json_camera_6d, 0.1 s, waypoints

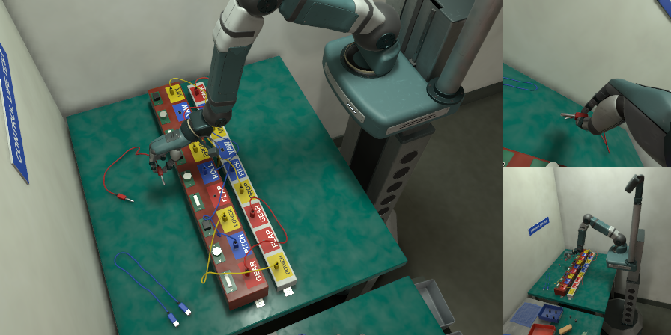R -253 4 1301, -31 68 67, -93 -5 -37, 3, tips 16 34 124, 16 59 126, 7 45 63. Base. Camera 1226, 0 -55 -83
{"arm": {"position": [-0.253, 0.004, 1.301], "rotation": [0.221, 0.733, -0.643, -0.926, -0.049, -0.374], "gripper": 0.003, "thumb": [0.016, 0.034, 0.124], "index": [0.016, 0.059, 0.126], "middle": [0.007, 0.045, 0.063]}, "base": [0.000, 0.000, 0.000]}

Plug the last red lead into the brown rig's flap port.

{"arm": {"position": [-0.212, 0.005, 1.278], "rotation": [0.399, 0.808, -0.433, -0.809, 0.088, -0.581], "gripper": 0.000, "thumb": [0.016, 0.045, 0.121], "index": [0.018, 0.048, 0.122], "middle": [0.007, 0.045, 0.063]}, "base": [0.001, 0.000, 0.000]}
